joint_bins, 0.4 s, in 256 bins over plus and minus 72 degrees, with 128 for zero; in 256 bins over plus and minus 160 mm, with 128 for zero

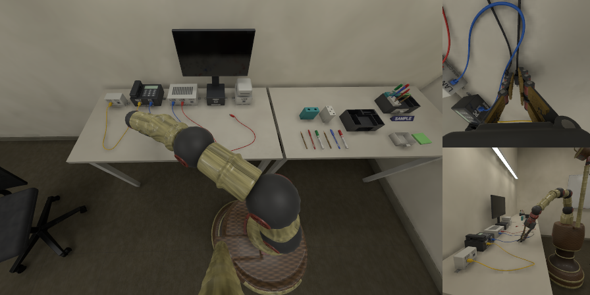R joints -52 25 55 39 -24 47 2, 582 565 33, 40 3 -92, -83 44 -34, 11. Torso joints 79. Base. Camera 42 196 801, 48 -2 -88, -3 -100 1

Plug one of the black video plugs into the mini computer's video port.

128 126 127 129 129 129 128 0 128 128 128 128
